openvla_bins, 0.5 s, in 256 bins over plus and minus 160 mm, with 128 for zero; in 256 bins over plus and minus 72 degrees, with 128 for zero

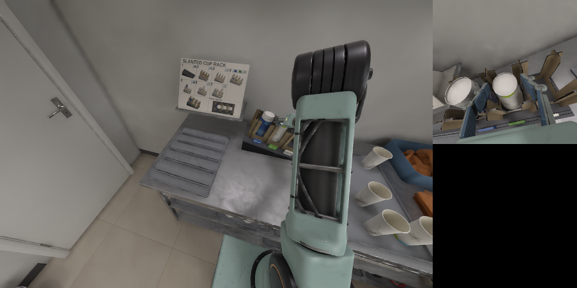R 379 -113 812, 8 -11 99, 94 35 -3, 82. Base. Head 17 47. Camera 1570, 0 -68 -73

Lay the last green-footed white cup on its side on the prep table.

142 106 91 126 128 126 152 128 128 128 128 128
